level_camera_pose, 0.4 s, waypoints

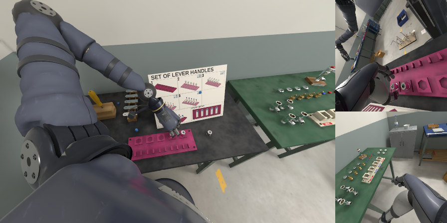R 827 330 38, -25 73 63, 97 17 18, 96, tips 15 -12 123, 21 106 124, 4 106 125, -13 107 122, -28 104 102. L 19 482 265, 25 95 20, -59 -1 81, 34, tips 15 -22 124, 24 -71 126, 6 -71 125, -10 -41 63, -21 -39 58. Base. Head 35 52. Camera 1458, 0 79 61, 100 0 0
R707583259475573563597517518096t500500500i500500500m500500500r500500500l500500500 L505620316525595520441499581034t500500500i500500500m500500500r500500500l500500500 B500500500 E500500

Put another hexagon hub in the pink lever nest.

R707583260 L505620316525595520442499581034t500501500i500499500r500500503l500500501
